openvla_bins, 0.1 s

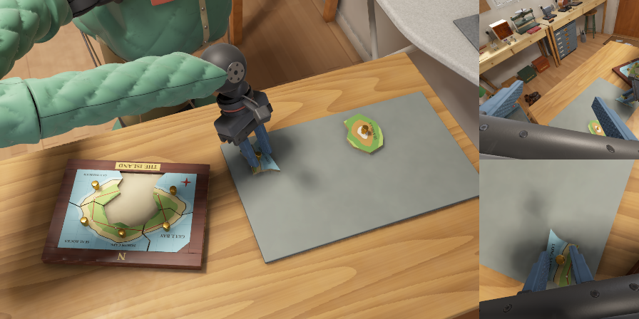R 40 -11 1062, 34 74 59, -63 64 -44, 32. L 386 -323 763, -22 97 -9, -81 -13 57, 110. Camera 913, 0 -56 -83

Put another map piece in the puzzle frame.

128 128 128 128 128 128 1 128 128 128 128 128 128 255
